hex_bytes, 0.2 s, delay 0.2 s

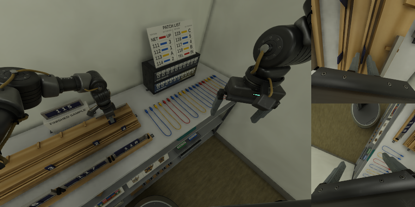R 244 302 235, 0 100 0, -97 0 24, 110. L -273 615 444, 0 100 0, -57 0 82, 22. Camera 708, 0 73 68, 100 0 0

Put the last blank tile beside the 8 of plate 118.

800800800800800800000800800800800800800FA5
